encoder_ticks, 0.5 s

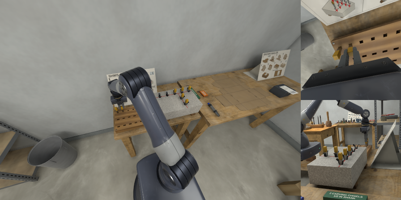R joints -23 53 66 0 61 23, 569 217 62, 0 0 -100, 0 -100 0, 15. Torso joints 494. Base. Camera 18 133 699, 65 -19 -74, -27 -96 0
1788,2647,2800,2051,2742,2309,15,494,0,0,2048

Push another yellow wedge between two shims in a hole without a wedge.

1804,2578,2787,2051,2824,2293,0,494,0,0,2048
